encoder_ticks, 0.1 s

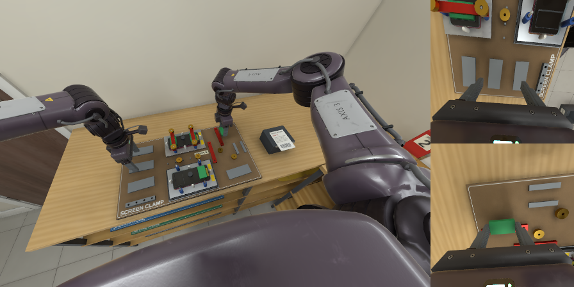R joints 97 22 -123 64 -65 19 45, 601 -199 59, 0 0 -100, -100 0 0, 55. L joints 110 40 -122 100 -69 12 58, 497 210 119, 0 0 -100, -100 0 0, 83. Torso joints 776. Base. Camera 129 -20 627, 57 -16 -81, -27 -96 0
3151,2300,650,2778,1311,2260,2556,55,3303,2505,658,3183,1268,2184,2705,83,776,0,0,2048

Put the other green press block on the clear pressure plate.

3198,2311,690,2916,1276,2227,2661,45,3305,2506,658,3184,1266,2185,2705,83,775,0,0,2048
